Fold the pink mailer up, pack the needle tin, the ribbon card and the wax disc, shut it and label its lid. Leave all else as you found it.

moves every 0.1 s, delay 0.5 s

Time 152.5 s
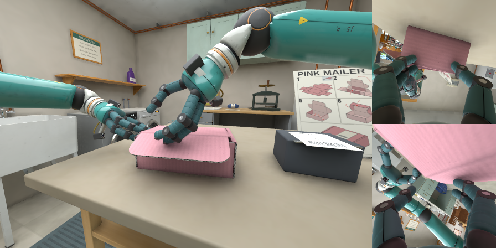C510 R489512314425567502543551426073t500455645i512546646m488544646e603485288 L475523337588541478516519597068t500543646i512458647m488459646e405490279 E496510

R501503507i500499501 Lt500499500m500495501
R501500509
R502497509502500500500i500498501 Lm500494501
R502494509
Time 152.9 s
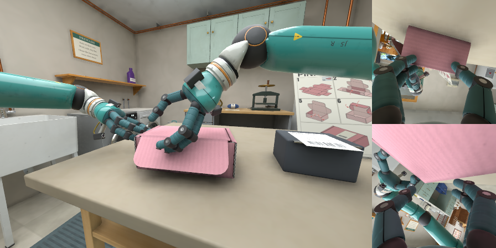C510 R489516316425566502543551425073t500455645i512546646m488544646e602487288 L475523337588541478516519597068t500544646i512458647m488460646e405490279 E496510

R502492508i500493500 Lm500494501
R502492507i500491500
Ri500490500
R501499504i500490499 Lm500494501
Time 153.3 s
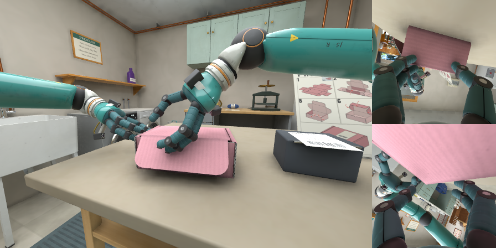C510 R489515317425567501543550425075t500455645i512549647m488544646e602487289 L475523338588541477516519597068t500544646i512458647m488459647e405490279 E496510

Ri500490499
Ri500490499 Lm500493501
R500501504
Ri500492500
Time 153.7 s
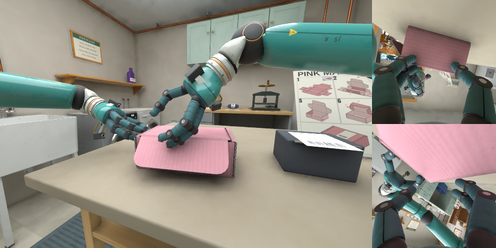C510 R490512319425566502543550425074t500455645i512548647m488544646e602485289 L475523338588541478516519597068t500543646i512458647m488459647e405490279 E496510

R500497504501501499500t500496500i500496500m500504500
R500478502500506496500t500487500i500507501m500512500
R499457500499512492500t500479500i500520501m500520500 Lt500500499m500493500
R498447497498514491500t500478501i500528501m500523501 L498513497m500493500
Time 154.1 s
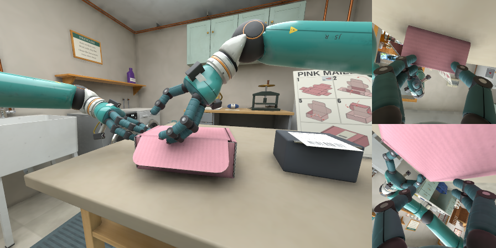C510 R490512318425566502543550425072t500455645i512545646m488544646e602485289 L475523338588541478516519597068t500543646i512458647m488459647e405490279 E496510

R498451497498515491500i500523499m500516500 Lm500495500
R501469502498515490500m500509499
R504490507497515490500t500495499 Lt500500501m500496501
R505499509497515491500
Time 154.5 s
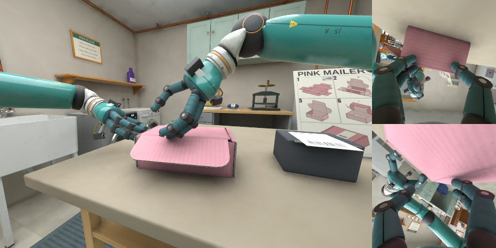C510 R490502319430571508539547421091t500444646i512549647m488554647e600476291 L475523338588541478516519597069t500543645i512458647m488457647e405490278 E496510

R504499510498515491500t500498499m500501500 Lm500497501
R505499510498515490500
R505500509497515490500e484481502 Lm500498501
R505500509497515490500
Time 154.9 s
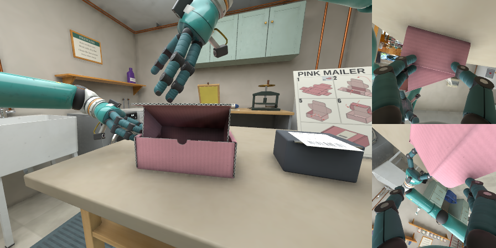C510 R490489319443580519528541413125t500429646i512571647m488570647e594462293 L475523338588541477516519597069t500543645i512458647m488456646e405490279 E496510

R504499510497515490500 Lm500498501
R504500510497515491500 Lm500499501
R505500510498515491500
R505500510498515490500
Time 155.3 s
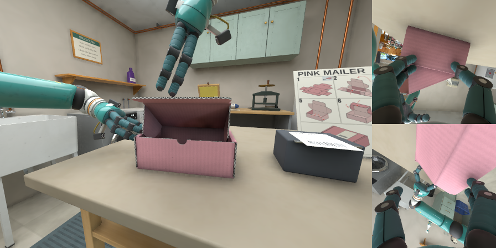C510 R493488324460587527512535407126t500427645i512572647m488572646e587454294 L475523338588541478516519597069t500543646i512458647m488456647e405490279 E496510

R504500509498514491500 Lm500500501
R502501505499508494500
R501501502499503498500
hold
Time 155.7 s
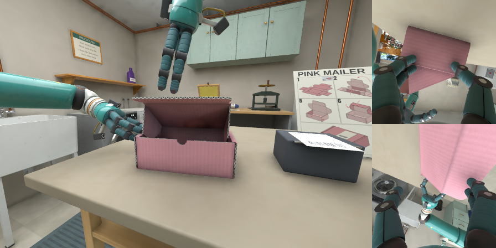C510 R496488328480593531494530405126t500427645i512572647m488572646e579449295 L475523337588541477516519597069t500543646i512458647m488456647e405490279 E496510

hold
Lm500501500
hold
R499502501
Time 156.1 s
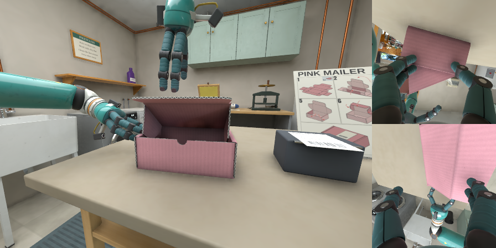C510 R498488331495595531482529406126t500427645i512572647m488572646e573446296 L475523337588541477516519597069t500543646i512458647m488457647e405490279 E496510

hold
R499502501 Lm500502501
Lt500499499
hold
Lm500503501
R499507499
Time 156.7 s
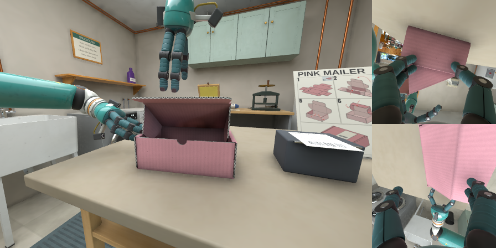C510 R498488331495595530481529406126t500427645i512572647m488572646e573446296 L475523337588541478516519597069t500543646i512458647m488457646e405490279 E496510

R498518494500502500500 Lt500501501
R498525491500503500500
R498527492
R498528494
R498528495i500499500
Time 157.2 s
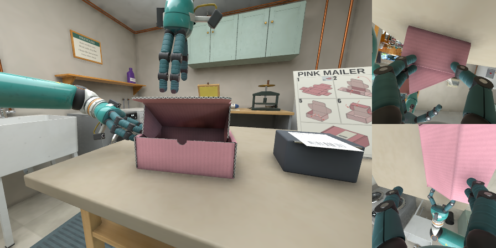C510 R498490330495595530481529406126t500427645i512572647m488572646e573447296 L475523337588541477516519597068t500542645i512458647m488457647e405490279 E496510

R498527495 Lm500503500
R499528496 Lt500501500
R499528499
R500528502
